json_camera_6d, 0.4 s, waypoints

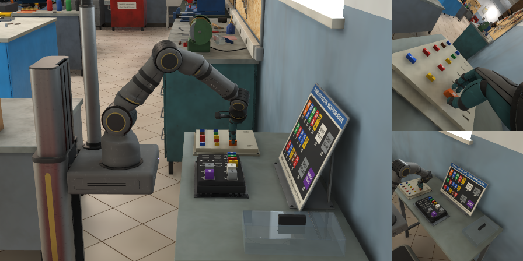R 140 36 1997, -1 95 31, 1 -31 95, 20, tips 13 24 104, 20 55 106, 5 56 105. Base. Camera 681, 1 -95 -31
{"arm": {"position": [0.140, 0.036, 1.997], "rotation": [-1.000, -0.010, 0.009, 0.011, -0.313, 0.950], "gripper": 0.020, "thumb": [0.013, 0.024, 0.104], "index": [0.020, 0.055, 0.106], "middle": [0.005, 0.056, 0.105]}, "base": [0.000, 0.000, 0.000]}

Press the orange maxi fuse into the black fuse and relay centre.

{"arm": {"position": [0.140, 0.037, 1.997], "rotation": [-1.000, -0.005, 0.001, 0.003, -0.313, 0.950], "gripper": 0.016, "thumb": [0.013, 0.026, 0.104], "index": [0.020, 0.051, 0.106], "middle": [0.005, 0.054, 0.105]}, "base": [0.000, 0.000, 0.000]}
